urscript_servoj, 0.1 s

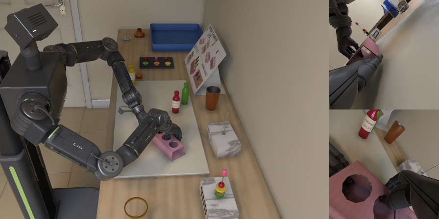R joints 54 20 -60 86 43 -70 22, 578 -19 47, -5 -3 -100, 85 53 -6, 0, tips 13 42 102, 16 52 104, 4 53 101, -10 53 100, -23 53 92. L joints 76 49 -114 109 27 -17 45, 470 92 -16, 16 -14 -98, -54 82 -21, 25, tips 46 -87 62, 22 -121 81, 3 -130 85, -15 -122 82, -33 -103 71. Torso joints 712. Base. Camera 429 -1020 1009, 9 78 -61, 100 -9 3
servoj([0.9426, 0.3517, -1.0430, 1.4958, 0.7431, -1.2140, 0.3804]) # right
rq_move(255) # right
set_thumb([0.013, 0.042, 0.102]) # right
set_index([0.016, 0.052, 0.104]) # right
set_middle([0.004, 0.053, 0.101]) # right
set_ring([-0.010, 0.053, 0.100]) # right
set_little([-0.023, 0.053, 0.092]) # right
servoj([1.3247, 0.8558, -1.9913, 1.9049, 0.4681, -0.3002, 0.7820]) # left
rq_move(176) # left
set_thumb([0.046, -0.087, 0.062]) # left
set_index([0.022, -0.121, 0.081]) # left
set_middle([0.003, -0.130, 0.085]) # left
set_ring([-0.015, -0.122, 0.082]) # left
set_little([-0.033, -0.103, 0.071]) # left
set_torso([0.712])
set_base([0.000, 0.000, 0.0000])

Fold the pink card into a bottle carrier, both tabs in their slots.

servoj([0.9480, 0.3489, -1.0402, 1.4932, 0.7459, -1.2232, 0.3804]) # right
rq_move(254) # right
set_thumb([0.016, 0.060, 0.092]) # right
set_index([0.017, 0.036, 0.097]) # right
set_middle([0.004, 0.046, 0.099]) # right
set_ring([-0.010, 0.047, 0.099]) # right
servoj([1.3788, 0.7984, -2.0708, 1.8760, 0.5514, -0.3388, 0.7693]) # left
rq_move(223) # left
set_thumb([0.046, -0.088, 0.062]) # left
set_index([0.021, -0.108, 0.094]) # left
set_middle([0.004, -0.101, 0.106]) # left
set_ring([-0.015, -0.121, 0.082]) # left
set_base([0.000, 0.000, -0.0001])
